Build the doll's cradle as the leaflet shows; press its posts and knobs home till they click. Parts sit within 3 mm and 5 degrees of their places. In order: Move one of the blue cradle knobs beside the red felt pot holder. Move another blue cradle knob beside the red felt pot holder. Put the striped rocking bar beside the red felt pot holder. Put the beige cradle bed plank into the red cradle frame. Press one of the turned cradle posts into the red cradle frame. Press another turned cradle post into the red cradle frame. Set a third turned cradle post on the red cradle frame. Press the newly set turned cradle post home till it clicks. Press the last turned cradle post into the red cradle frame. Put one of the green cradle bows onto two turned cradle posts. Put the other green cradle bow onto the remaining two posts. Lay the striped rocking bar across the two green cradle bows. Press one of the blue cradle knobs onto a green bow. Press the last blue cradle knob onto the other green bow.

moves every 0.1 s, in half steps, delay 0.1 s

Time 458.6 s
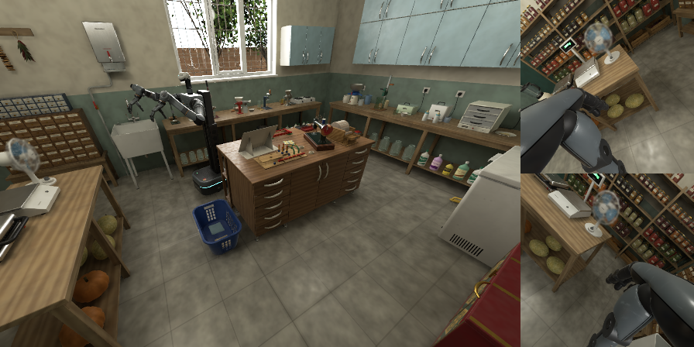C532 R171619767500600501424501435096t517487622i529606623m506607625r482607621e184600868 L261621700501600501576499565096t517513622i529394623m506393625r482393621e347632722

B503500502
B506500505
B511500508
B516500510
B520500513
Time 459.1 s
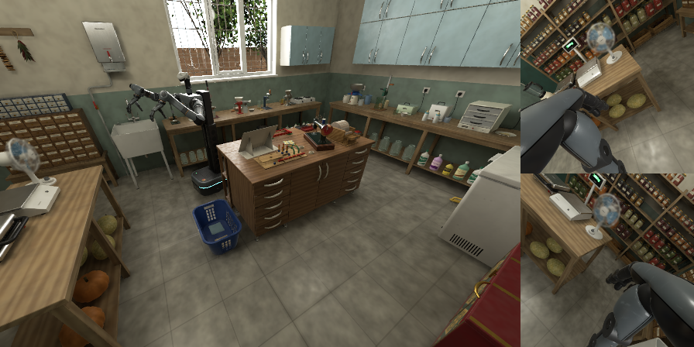C532 R170618763500600500425500434096t517487622i529606623m506607625r482607621e181600864 L261620697500600500575500566096t517513622i529394623m506393625r482393621e346632720

B523500516
B526501518
B530501520
L502500498 B534501521
B538501522
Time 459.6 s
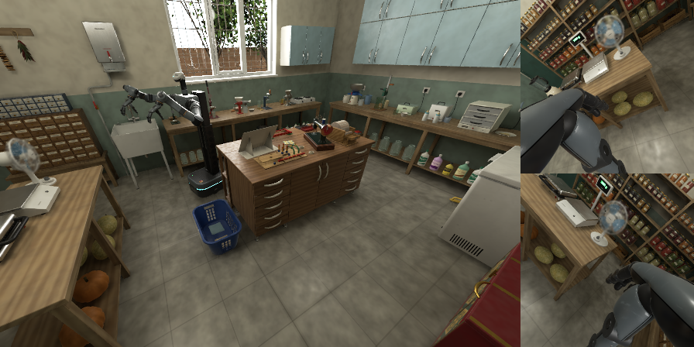C532 R165618745500600500429500429096t517487622i529606623m506607625r482607621e170600848 L260620685500600500570500571096t517513622i529394623m506393625r482393621e344632714

R497502496 B541501525
B544501528
R502500498 B547501530
B551502533
B553502535
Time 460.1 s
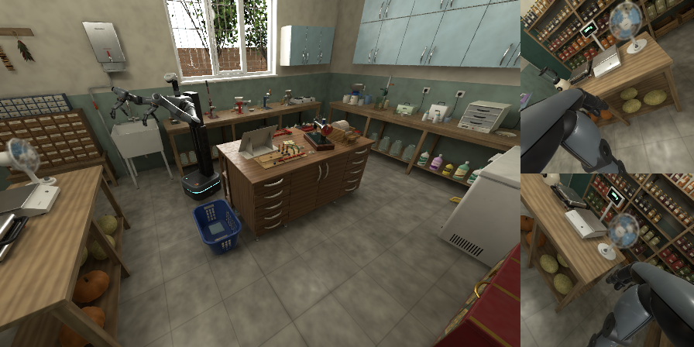C532 R159618714500600501437500422096t517487622i529606623m506607625r482607621e154600819 L259620665501600500563499578096t517513622i529394623m506393625r482393621e340632703

B555502535
B558502535
B561502538
B563503540
L502502498 B564503541
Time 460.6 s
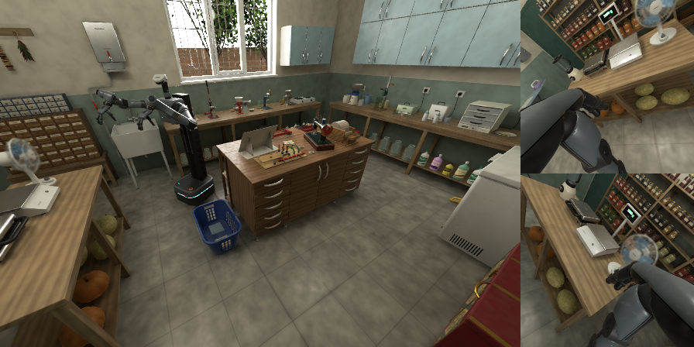C532 R156618673500600501448500414096t517487622i529606623m506607625r482607621e137600777 L262620638501600500551499586096t517513622i529394623m506393625r482393621e337632687

B566503541
B568503541
B569503543
B570503544
B571503544
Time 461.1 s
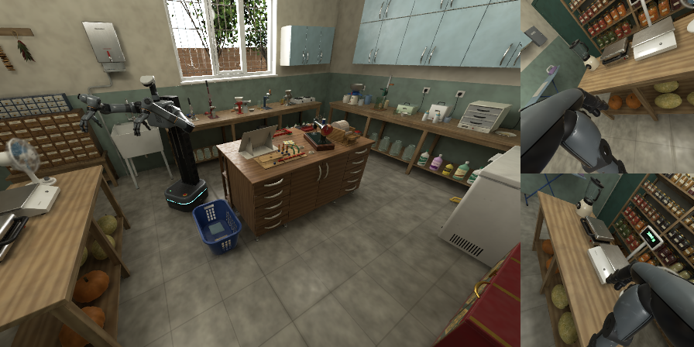C532 R160618624500600501463501407096t517487622i529606623m506607625r482607621e125600725 L271620607500600501537499593096t517513622i529394623m506393625r482393621e337632669

B571503545
B572503546
B573504547
R502500500 B573504547
B572503544
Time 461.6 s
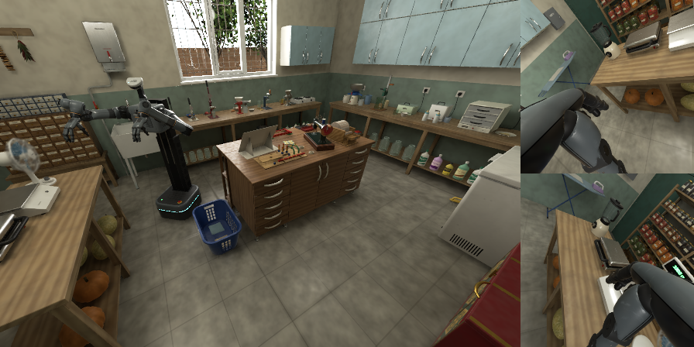C532 R173618574500600501480501402096t517487622i529606623m506607625r482607621e121600667 L286620577500600501519499598096t517513622i529394623m506393625r482393621e339632648

B572503543
B572503545
B571504546
B570503544
B568503543
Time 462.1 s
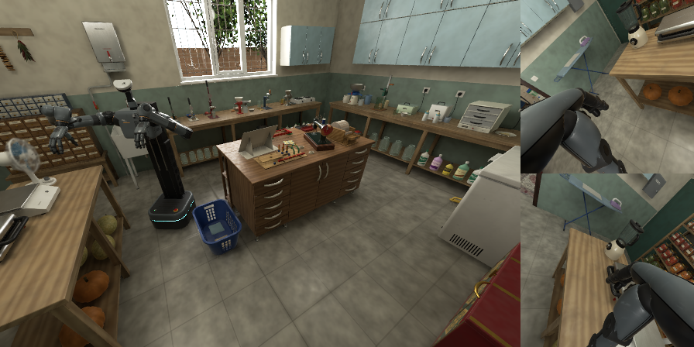C532 R194618527500600501497501400096t517487622i529606623m506607625r482607621e127600610 L304620549500600501503499600096t517513622i529394623m506393625r482393621e345632629

B567503541
B565503541
B564503539
B562503538
B559503537
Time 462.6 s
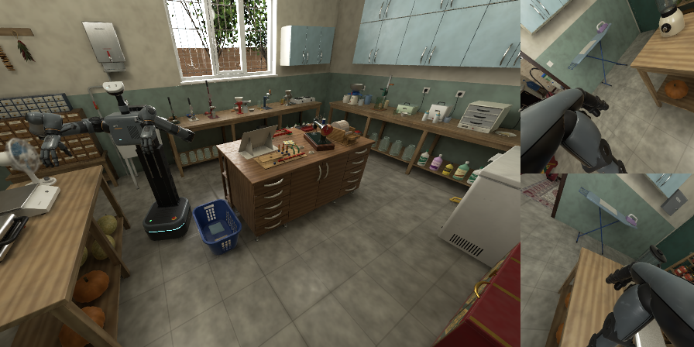C532 R221618488500600501513501401096t517487622i529606623m506607625r482607621e142600558 L326620527500600501487499599096t517513622i529394623m506393625r482393621e354632612

B557502535
B554502532
B552502531
B549502530
B546502526
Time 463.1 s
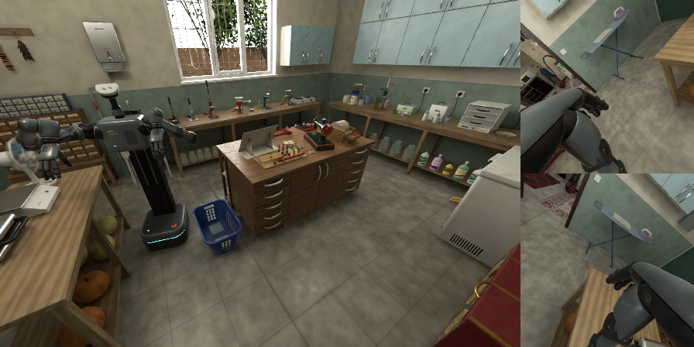C532 R248618459499600501526501403096t517487622i529606623m506607625r482607621e160600517 L347620512500600501473499596096t517513622i529394623m506393625r482393621e363632600

B542501523
R498498502 L498498502 B539501521
B536501520
B533501519
R498500502 L500500500 B529501515
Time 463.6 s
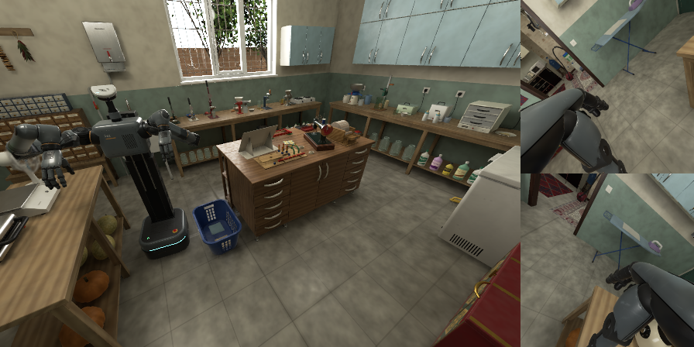C532 R270618440499600500535501406096t517487622i529606623m506607625r482607621e178600488 L363620502500600501464499593096t517513622i529394623m506393625r482393621e371632591

B525500513
B521500510
B517500509
B514500508
B510500507
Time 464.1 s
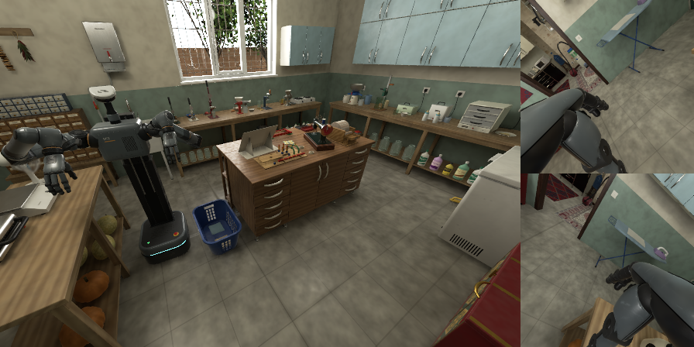C532 R281618430499600500540501408096t517487622i529606623m506607625r482607621e188600473 L372621496500600501460499592096t517513622i529394623m506393625r482393621e376632585

B506500505
hold
hold
B500500500
B501500500
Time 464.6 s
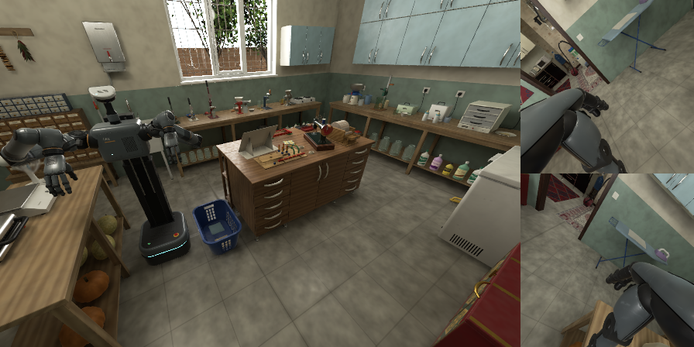C532 R283618429499600500540501408096t517487622i529606623m506607625r482607621e190600470 L373620495500600501459499591096t517513622i529394623m506393625r482393621e377632584

B504500501
B508500503
B512500504
B516500504
B520500504
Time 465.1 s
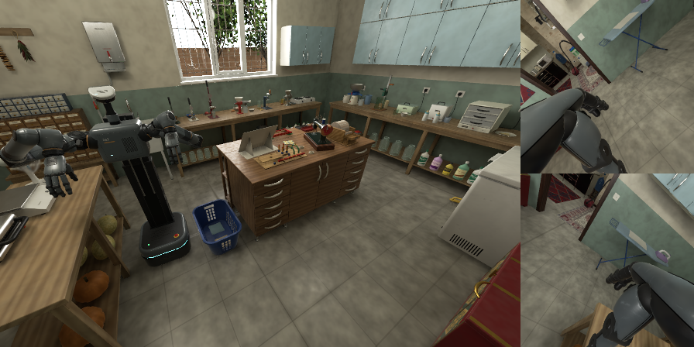C532 R286618426499600500541500409096t517487622i529606623m506607625r482607621e193600466 L376620493500600501458499591096t517513622i529394623m506393625r482393621e379632582

B524500505
B527500506
B531500507
B535500509
B539500511
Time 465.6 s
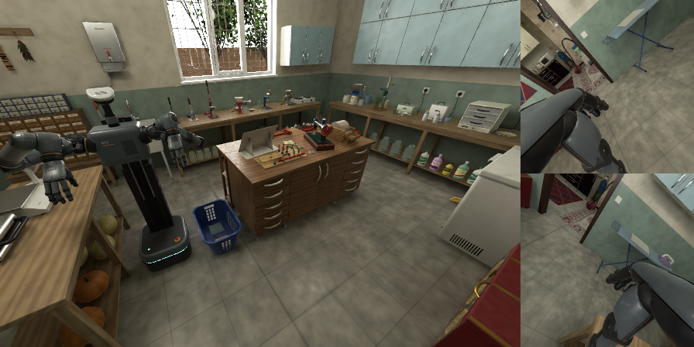C532 R297618414499600500544500410096t517487622i529606623m506607625r482607621e201600453 L384620484500600501456499590096t517513622i529394623m506393625r482393621e384632574

B542500512
B544500513
B548501515
B551501516
B554501516
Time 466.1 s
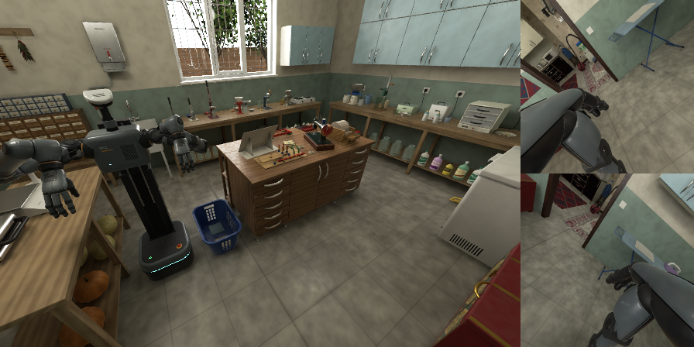C532 R315618395500600500548500412096t517487622i529606623m506607625r482607621e217600430 L399620469500600501451499587096t517513622i529394623m506393625r482393621e394632559

B556501515
B559501517
B561501518
B563501518
B565501519
